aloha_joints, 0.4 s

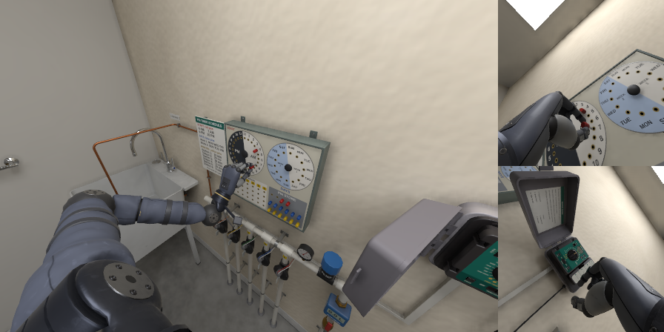R joints -49 29 11 133 43 23 -37, 384 -310 1083, 94 -13 -32, 35 32 88, 11, tips 15 28 125, 16 64 125, 6 44 75, -10 40 66, -21 39 60. L joints 29 79 -61 110 96 69 -31, 557 396 1219, 100 -1 0, 0 0 -100, 1, tips 16 -34 124, 16 -56 125, 7 -45 63, -10 -42 56, -22 -41 51. Torso joints 815. Base. Head 38 30. Camera 121 56 1551, 68 53 -51, 62 -78 0
[0.515, 1.383, -1.057, 1.915, 1.676, 1.197, -0.534, 0.01, 0.016, -0.034, 0.124, 0.016, -0.056, 0.125, 0.007, -0.045, 0.063, -0.010, -0.042, 0.056, -0.022, -0.041, 0.051, -0.862, 0.498, 0.190, 2.317, 0.745, 0.409, -0.646, 0.11, 0.015, 0.028, 0.125, 0.016, 0.064, 0.125, 0.006, 0.044, 0.075, -0.010, 0.040, 0.066, -0.021, 0.039, 0.060, 0.815, 0.000, 0.000, 0.000, 0.668, 0.531]

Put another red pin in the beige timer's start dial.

[0.523, 1.366, -1.050, 1.900, 1.681, 1.184, -0.543, 0.00, 0.016, -0.044, 0.120, 0.018, -0.046, 0.121, 0.007, -0.045, 0.063, -0.011, -0.042, 0.056, -0.021, -0.040, 0.051, -0.861, 0.498, 0.190, 2.317, 0.745, 0.408, -0.646, 0.11, 0.016, 0.029, 0.124, 0.015, 0.065, 0.125, 0.006, 0.044, 0.075, -0.010, 0.040, 0.067, -0.021, 0.040, 0.059, 0.815, 0.000, 0.000, 0.000, 0.668, 0.531]
